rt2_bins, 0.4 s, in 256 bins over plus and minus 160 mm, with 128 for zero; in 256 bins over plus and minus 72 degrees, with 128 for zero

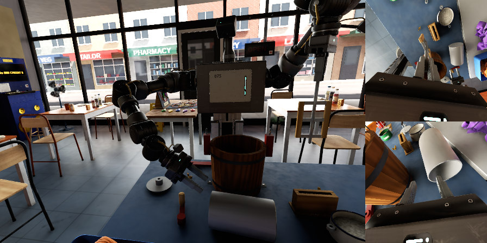R 589 -128 107, 13 82 -56, 96 -24 -13, 50. L 485 245 442, 0 0 -100, 77 -64 0, 9. Base. Camera 1150 -84 482, -95 -17 -26, -16 99 -5

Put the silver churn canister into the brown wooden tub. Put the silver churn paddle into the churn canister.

0 129 128 116 131 119 133 138 128 128 128 128 128 128 255 128 128 128
